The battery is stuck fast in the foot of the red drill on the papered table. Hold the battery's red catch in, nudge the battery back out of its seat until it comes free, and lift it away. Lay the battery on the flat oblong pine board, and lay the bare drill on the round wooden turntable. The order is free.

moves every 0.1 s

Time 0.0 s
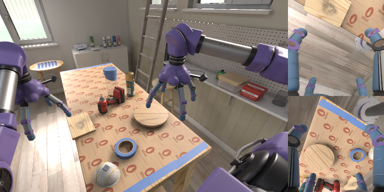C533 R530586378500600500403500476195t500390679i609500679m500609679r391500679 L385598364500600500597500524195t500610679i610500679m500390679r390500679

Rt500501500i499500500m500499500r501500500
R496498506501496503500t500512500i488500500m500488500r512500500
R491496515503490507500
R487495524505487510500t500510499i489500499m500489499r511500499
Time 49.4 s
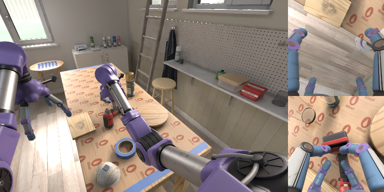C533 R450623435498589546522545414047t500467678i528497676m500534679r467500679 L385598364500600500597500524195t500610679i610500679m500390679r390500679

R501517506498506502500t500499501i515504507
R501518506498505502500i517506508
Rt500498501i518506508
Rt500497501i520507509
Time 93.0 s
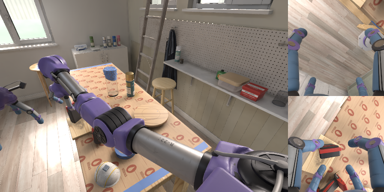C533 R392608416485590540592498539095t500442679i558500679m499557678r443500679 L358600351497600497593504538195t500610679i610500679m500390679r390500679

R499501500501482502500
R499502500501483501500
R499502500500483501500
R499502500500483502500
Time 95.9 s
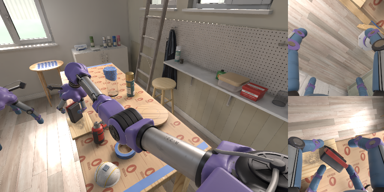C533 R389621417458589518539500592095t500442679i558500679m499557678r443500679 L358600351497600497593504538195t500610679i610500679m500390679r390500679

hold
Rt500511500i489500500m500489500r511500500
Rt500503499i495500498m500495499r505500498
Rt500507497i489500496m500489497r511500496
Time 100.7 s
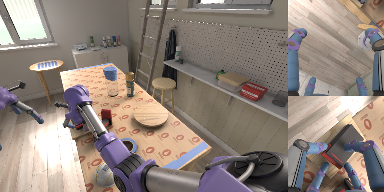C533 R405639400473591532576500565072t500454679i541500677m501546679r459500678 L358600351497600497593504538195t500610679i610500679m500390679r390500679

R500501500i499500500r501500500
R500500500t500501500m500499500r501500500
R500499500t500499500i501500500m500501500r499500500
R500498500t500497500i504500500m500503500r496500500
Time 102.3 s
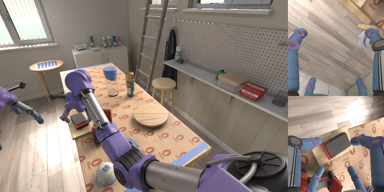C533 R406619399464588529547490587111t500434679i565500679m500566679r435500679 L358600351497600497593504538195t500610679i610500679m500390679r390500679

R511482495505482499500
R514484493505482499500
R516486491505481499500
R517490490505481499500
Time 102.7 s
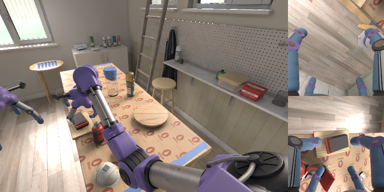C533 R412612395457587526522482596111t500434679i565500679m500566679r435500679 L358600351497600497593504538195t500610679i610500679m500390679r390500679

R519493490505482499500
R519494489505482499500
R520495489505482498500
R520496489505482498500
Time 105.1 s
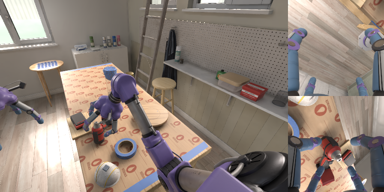C533 R441620375447585503435457563112t500434679i565500679m500566679r435500679 L358600351497600497593504538195t500610679i610500679m500390679r390500679

R491533497500501500500
R492532497
R493527497
R495521497
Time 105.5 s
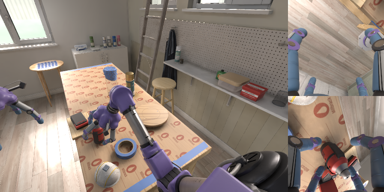C533 R438633374447585503435458563112t500434679i565500679m500566679r435500679 L358600351497600497593504538195t500610679i610500679m500390679r390500679

R497515498
R498511499
R498506500
R499502500
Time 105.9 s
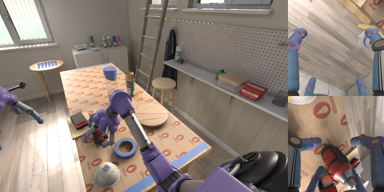C533 R437637374447585503435457563112t500434679i565500679m500566679r435500679 L358600351497600497593504538195t500610679i610500679m500390679r390500679

hold
hold
R500500500
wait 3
Rt500505500i495500500m500495500r505500500
hold
Rt500505500i495500500m500495500r505500500
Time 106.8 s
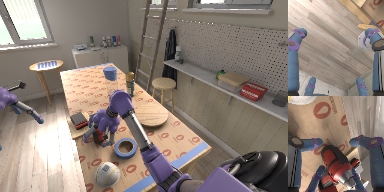C533 R437637374447585503435457563104t500439679i562500679m500562679r439500679 L358600351497600497593504538195t500610679i610500679m500390679r390500679

Rt500506500i495500500m500495500r505500500
Rt500506500i495500500m500495500r505500500
Rt500506500i495500500m500494500r505500500
Rt500506500i495500500m500494500r505500500
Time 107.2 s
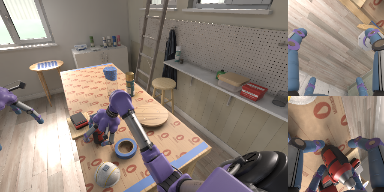C533 R437637374447585503435457563091t500446679i556500679m500556679r443500679 L358600351497600497593504538195t500610679i610500679m500390679r390500679

Rt500506500i495500500m500494500r505500500
Rt500506500i495500500m500494500r505500500
Rt500506500i495500500m500494500r505501500
Rt500506500i495500500m500494500r506501500
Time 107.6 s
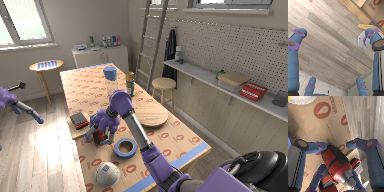C533 R437637374447585503435457563077t500454679i550500679m500550680r446499679 L358600351497600497593504538195t500610679i610500679m500390679r390500679

Rt500506499i495500500m500499499
Rt500506499i495500500m500500499r507501499
Rt500505500i495500500r507501499
Rt500504500i495500500r507501499
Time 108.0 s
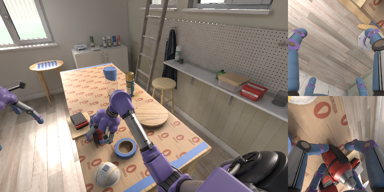C533 R437637374447585503435457563071t500460678i545500679m500551679r448499680 L358600351497600497593504538195t500610679i610500679m500390679r390500679

Rt500504500i495500500
Rt500505500i495500500r507502499
Ri495500500
Rt500504500i495500500m500499500
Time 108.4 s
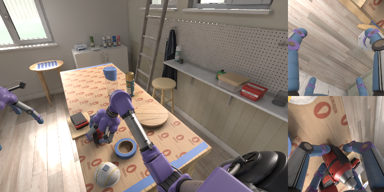C533 R437637374447585503435457563066t500466679i538500679m500552679r450498679 L358600351497600497593504538195t500610679i610500679m500390679r390500679

Rt500504500i495500500r507502499
Rt500504500i495500500
Rt500504500i495500500
Rt500502500i495500500r507502499
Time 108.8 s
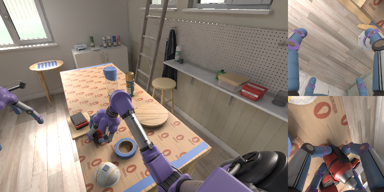C533 R437637374447585503435458563063t500470679i533500679m501552679r452498679 L358600351497600497593504538195t500610679i610500679m500390679r390500679

Rt500499500i495500500
Ri500500499
Rt500502499i498500499m499497499r503502499
Rt500512495i484500493m499483495r517502494
Rt500521490i471500485m499469488r531502487
Rt500525486i463500478m500460482r541502481
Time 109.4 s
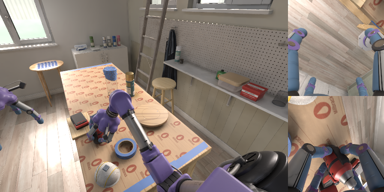C533 R437637374447585503435458563059t500472678i530499678m500551679r453498679 L358600351497600497593504538195t500610679i610500679m500390679r390500679

Ri465501479r540502481
Ri467502479
Ri467503480m499462484
Rt500522487
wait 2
R500498500
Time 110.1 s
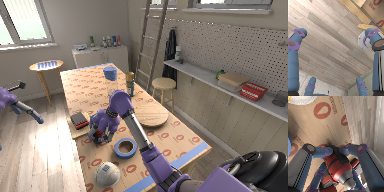C533 R437637374447585503435458563056t500474677i528498678m500549678r454498679 L358600351497600497593504538195t500610679i610500679m500390679r390500679

R500496500
R500493500
R500490500i468504480
R500488500
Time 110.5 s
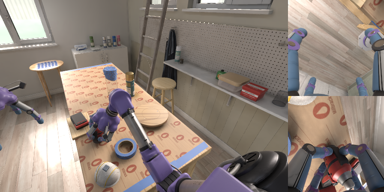C533 R437635374447585502435458563055t500474677i527499677m499549678r453497679 L358600351497600497593504538195t500610679i610500679m500390679r390500679

R501486500t500521488r541505480
R501481500
R501479500i471501483m503463484r540508481
R501479500i474500485
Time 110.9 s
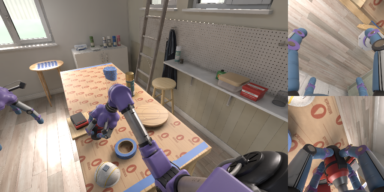C533 R437629374447585502435458563045t500480674i521504674m501544677r452493680 L358600351497600497593504538195t500610679i610500679m500390679r390500679

R501483500502500500500t499514492i478496487m497468485r542512479
R500489500t499510495i480494489m491474488
Rt499506497i483493491m486480491r544513478
Rt499505497i485492491m485481490r545514477
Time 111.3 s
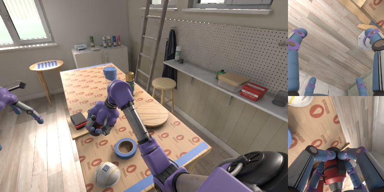C533 R437625374447585502435457563029t500486672i516504672m507534674r450492680 L358600351497600497593504538195t500610679i610500679m500390679r390500679

R501498500t499505497i486493491m484480490r545515477
Rt499505497i487494492m483480490
Rt499504498m481479490r545516477
Rt499504498i489496494m480479489r545516476
R501499500t499504498m479479489
Rt499503498i491496495m478478488r546517475
Rt499503498
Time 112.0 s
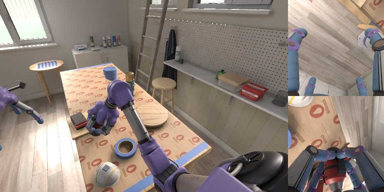C533 R437625374447585503435457563029t500486672i515498672m507535674r450493680 L358600351497600497593504538195t500610679i610500679m500390679r390500679

Rt499503498i492496496m477478487
Rt499502498i493497496
R501501500503500498500t499502499i493497497
R502506501506498495500t499502499i494497497m477478488
R502510502508495492500t498502499r546516475
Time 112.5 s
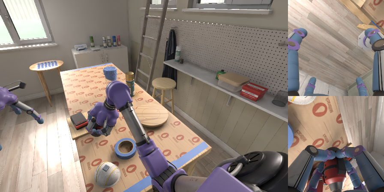C533 R438627374451587506432458559030t500485672i515497672m507535674r450492680 L358600351497600497593504538195t500610679i610500679m500390679r390500679

R504514504510494490500t498502499
R505516507512492489500t498502499i495498497m478478488
R507517509513490489500t498502499
R508515511512488490500t498502499
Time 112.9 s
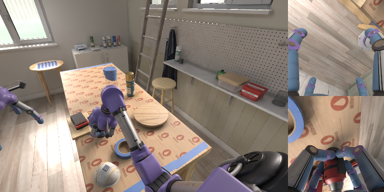C533 R440635378464592514418461543030t500485672i515497672m507535674r450492680 L358600351497600497593504538195t500610679i610500679m500390679r390500679

R509512513510487493500t498502499i495498498
R511508515508486496500t498502499m479477487
R512504517505486498500t498501499i496498498
R511500517503486499500t498501500
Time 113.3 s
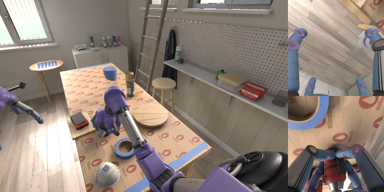C533 R445639384466593515409464522030t500485672i516497673m507535674r451491680 L358600351497600497593504538195t500610679i610500679m500390679r390500679

R511498517502486500500t498501499
R510498516501487500500t498502499r546516475
R509498514501489500500t498502499
R506499510501492501500t498502500i496499499
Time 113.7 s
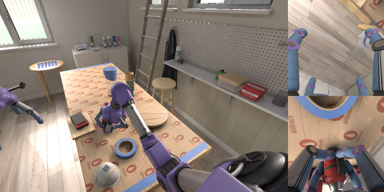C533 R448639391465593509407464505030t500485672i516496673m507535674r451491680 L358600351497600497593504538195t500610679i610500679m500390679r390500679

R504499507501494501500t498502499
R503500504t498502500m479478488
R501501502t498502499
Rt498502499
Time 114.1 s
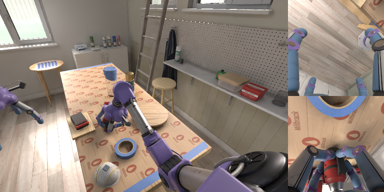C533 R449639392464593507407464501030t500485672i516496673m507535674r451492680 L358600351497600497593504538195t500610679i610500679m500390679r390500679

Rt498501499
Rt498501499i496500498
Rt498501499
Rt498501499
R500502500500499500500t499501500i498500499m490487495r526505490
R500501500t500500501i500500501m500499500r500500501
R500500500500500500500t500498500i502500500m500502500r498500500
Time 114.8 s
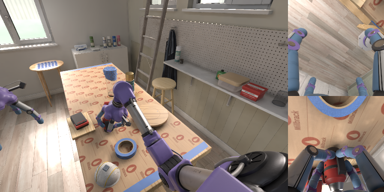C533 R449639392464593507407464501031t500485672i516496673m507536675r450491680 L358600351497600497593504538195t500610679i610500679m500390679r390500679

R500500500t500495500i504500500m500504500r496501500
R500499500t500482502i520501502m497512501r492503499
R500498500t500471505i535502504m495529503r479505498
R500498500t500468505i535503504m493533503r482507499
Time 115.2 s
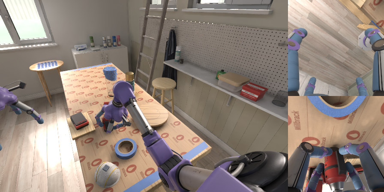C533 R449639392464593507407464501051t500473674i528497675m506544675r444493680 L358600351497600497593504538195t500610679i610500679m500390679r390500679

R500498500t500475504i524502503m496519502r489506499
R500498500t500485502i512501501m498503501
R500498500m499493501r500503500
R500498500i503501500m499492500r500504500
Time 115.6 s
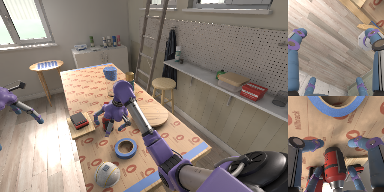C533 R449638392464593507407464501104t500442679i558499678m501565679r429498679 L358600351497600497593504538195t500610679i610500679m500390679r390500679

R500498500t500499500
R500498500t500499500m500497500
R499498500r501503500
R499498500
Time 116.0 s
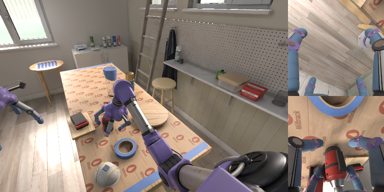C533 R449637392464593507407464501100t500441679i559500678m500560679r429499679 L358600351497600497593504538195t500610679i610500679m500390679r390500679

Rr501504500
R500500500
hold
hold
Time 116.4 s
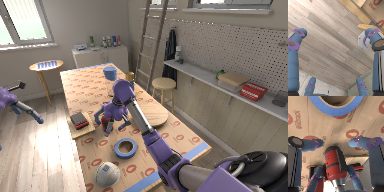C533 R449637392464593507407464501100t500440679i559500678m500560679r430501679 L358600351497600497593504538195t500610679i610500679m500390679r390500679

R499499501502505499500
R499497501505511497500
R498495501506513496500
R498494503506514495500r501499500
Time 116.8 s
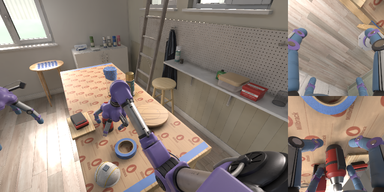C533 R449636393468593517406466511100t500440679i560500678m500560679r430503679 L358600351497600497593504538195t500610679i610500679m500390679r390500679

R497494505506515495500r503498500
R495494505507515495500r506498500
R493495505507514495500r508498500
R492497505507514495500r508499500
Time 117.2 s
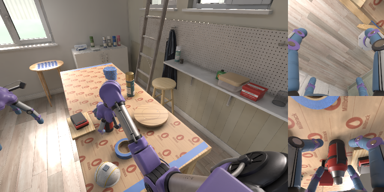C533 R447634395480593530409471528100t500440679i560500678m500560679r435500679 L358600351497600497593504538195t500610679i610500679m500390679r390500679

R492499504506513496500
R493500503505510497500
R496500502503506498500
hold
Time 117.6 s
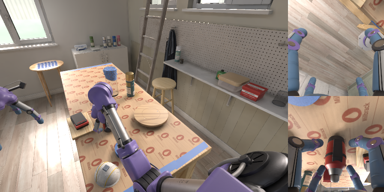C533 R445633397489592538412473540100t500440679i560500678m500560679r440500679 L358600351497600497593504538195t500610679i610500679m500390679r390500679

hold
hold
Rt500505500i496500500m500495500r505500500
hold
Rt500505500i496500500m500495500r505500500
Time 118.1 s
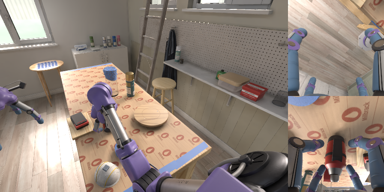C533 R445633397489591539412473540095t500443679i558500678m500558679r442500679 L358600351497600497593504538195t500610679i610500679m500390679r390500679

Rt500505500i496500500m500495500r505500500
Rt500505500i496500500m500495500r505500500
Rt500505500i496500500m500495500r505500500
Rt500505500i496500500m500495500r505500500
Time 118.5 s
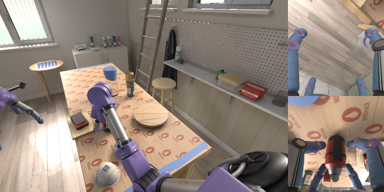C533 R445633397489591539412473540082t500449679i553500678m500552679r448500679 L358600351497600497593504538195t500610679i610500679m500390679r390500679

Rt500504500i496500500m500495500r505500500
Rt500504500i496500500m500495500r505500500
Rt500504500i496500500m500495500r505500500
Rt500504500i496500500m500495500r505500500
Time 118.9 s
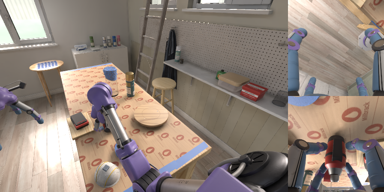C533 R445633397489591539412473540070t500456679i548500678m500545679r455500679 L358600351497600497593504538195t500610679i610500679m500390679r390500679

Rt500504500i496500500m500495500r505500500
Rt500504500i496500500m500495500r499500500
Rt500504500i496500500m500495500
Rt500504500i496500500m500495500
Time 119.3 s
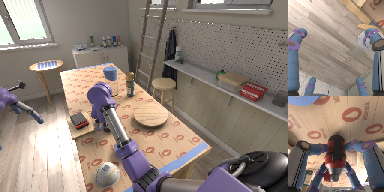C533 R445633397489591539412473540060t500460679i543500678m500540679r455500679 L358600351497600497593504538195t500610679i610500679m500390679r390500679

Rt500499500i496500501m499500500
Rt500499500i496500501
Ri496500500m500500499
Ri494500500
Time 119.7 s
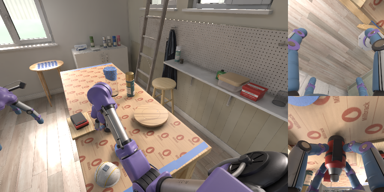C533 R445633397489591539412473540060t500460679i539500679m500540679r454500679 L358600351497600497593504538195t500610679i610500679m500390679r390500679

Rt500504499i493500498m500493498r506500498
Rt500514494i479500491m500479492r521500492
Rt500523489i467500482m500467484r534500485
Rt500525487i463500479m500464480r534502484
Rt500524488i464499480m500464480r531504485
hold
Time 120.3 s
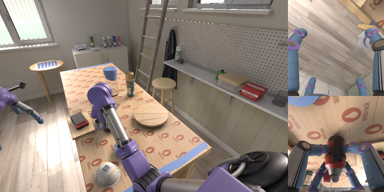C533 R445633397489592538412473540054t500463677i536501678m500537678r460498677 L358600351497600497593504538195t500610679i610500679m500390679r390500679

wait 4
Rm501464480r530505486
hold
hold
R500496500
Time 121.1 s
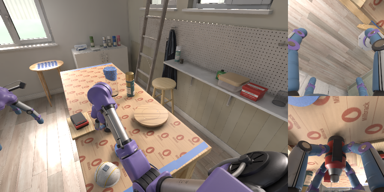C533 R445633397489592538413473540054t500463677i536500678m500537678r460498677 L358600351497600497593504538195t500610679i610500679m500390679r390500679

R500493500
R500488500i464499480r530506486
R500485500
R500482500
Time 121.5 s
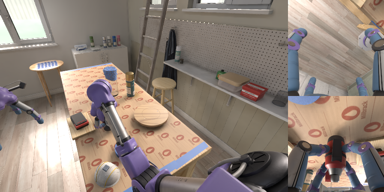C533 R445630397489592538412473540054t500463677i536499678m502537678r461500677 L358600351497600497593504538195t500610679i610500679m500390679r390500679

R500477499
R500474499
R500476499
R500482499
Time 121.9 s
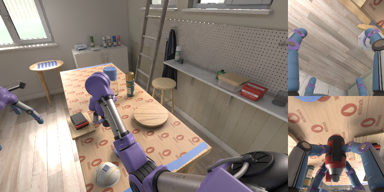C533 R445621397489592538412473540054t500464677i536499678m502537678r461500678 L358600351497600497593504538195t500610679i610500679m500390679r390500679

R500487500
R501492500502500500500t501523489i464501480m498463479r530504485
hold
hold
R500497499
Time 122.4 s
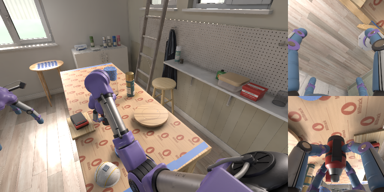C533 R445619397490592538412473540054t500464677i536499678m502537678r461500678 L358600351497600497593504538195t500610679i610500679m500390679r390500679

R500497499502500501500
Rt501522489i464502480m497463479
R503496501502499500500
R508496504502498500500
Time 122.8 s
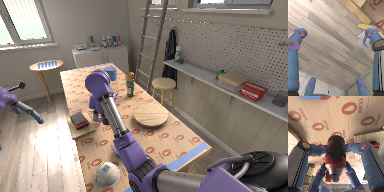C533 R446619398489592538412473539054t500464677i536499678m502537678r460500678 L358600351497600497593504538195t500610679i610500679m500390679r390500679

R513495507502497500500
R517495510502497500500
R522495513502496500500
R527494516502495500500
